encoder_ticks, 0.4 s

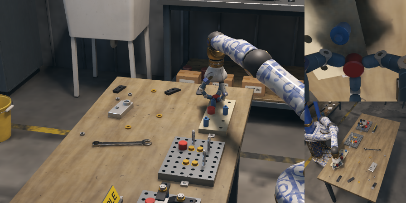R joints 48 66 -42 43 37 81 -14, 353 -563 30, -1 0 -100, 48 -88 0, 28, tips 0 -25 133, 18 10 133, -18 10 133. Torso joints 453. Base. Camera 597 1322 944, 1 -90 -44, -100 0 -2
2597,2797,1572,2536,2472,2965,1886,28,0,-25,133,18,10,133,-18,10,133,453,0,0,2048

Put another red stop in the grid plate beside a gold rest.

2596,2797,1572,2537,2472,2964,1886,11,0,-16,129,8,5,126,-8,4,125,453,0,0,2048
